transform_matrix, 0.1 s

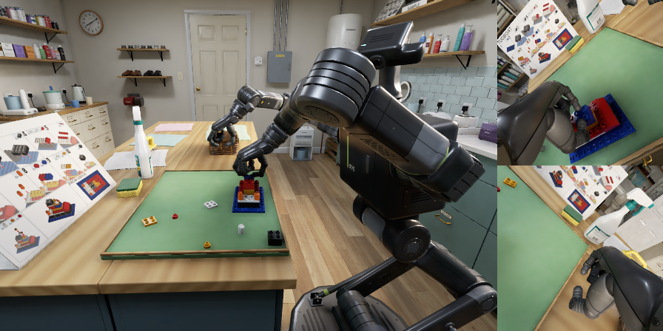R 512 -294 114, 4 1 -100, 99 11 4, 12, tips 18 28 106, 17 66 107, 6 43 74, -10 40 66, -21 39 60. L 430 -59 81, 5 -1 -100, -99 14 -5, 8, tips 17 -31 106, 18 -62 108, 7 -45 62, -10 -43 56, -22 -41 51. Base. Camera 513 646 392, -11 -93 -35, -99 11 1
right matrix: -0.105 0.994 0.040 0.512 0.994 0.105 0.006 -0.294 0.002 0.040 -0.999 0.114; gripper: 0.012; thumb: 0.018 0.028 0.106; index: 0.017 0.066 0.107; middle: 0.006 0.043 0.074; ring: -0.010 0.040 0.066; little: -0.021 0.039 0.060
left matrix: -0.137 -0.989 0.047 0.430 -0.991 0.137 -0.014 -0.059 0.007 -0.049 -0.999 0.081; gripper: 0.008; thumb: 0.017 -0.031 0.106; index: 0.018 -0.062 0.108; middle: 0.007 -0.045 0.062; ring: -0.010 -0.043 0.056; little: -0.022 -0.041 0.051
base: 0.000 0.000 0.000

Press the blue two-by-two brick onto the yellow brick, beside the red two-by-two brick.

right matrix: -0.105 0.994 0.038 0.512 0.994 0.105 0.006 -0.294 0.002 0.039 -0.999 0.114; gripper: 0.013; thumb: 0.017 0.028 0.106; middle: 0.006 0.044 0.075; ring: -0.010 0.039 0.065; little: -0.021 0.039 0.059
left matrix: -0.138 -0.989 0.042 0.430 -0.990 0.138 -0.011 -0.059 0.005 -0.043 -0.999 0.069; gripper: 0.000; thumb: 0.018 -0.039 0.102; index: 0.020 -0.052 0.104; ring: -0.010 -0.043 0.055; little: -0.021 -0.041 0.052
